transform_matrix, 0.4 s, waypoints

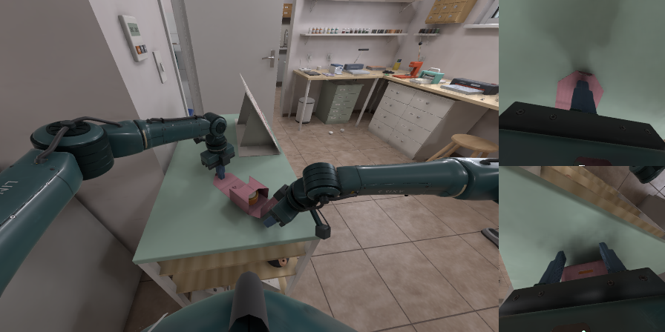R 402 -78 22, 27 29 -92, -72 70 1, 64. L 583 106 13, 1 0 -100, 71 -70 1, 0. Base. Head 0 39. Camera 114 0 439, 78 0 -63, 0 -100 0
right matrix: -0.642 -0.716 0.273 0.402 -0.655 0.698 0.290 -0.078 -0.399 0.008 -0.917 0.022; gripper: 0.064
left matrix: 0.703 0.712 0.007 0.583 0.712 -0.703 -0.002 0.106 0.003 0.006 -1.000 0.013; gripper: 0.000
base: 0.000 0.000 0.000
head: -0.002 0.680

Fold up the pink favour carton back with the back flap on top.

right matrix: -0.606 -0.716 0.346 0.419 -0.618 0.698 0.363 -0.060 -0.501 0.006 -0.865 0.046
left matrix: 0.703 0.711 0.003 0.583 0.711 -0.703 -0.002 0.105 0.000 0.004 -1.000 0.007
head: 0.000 0.681
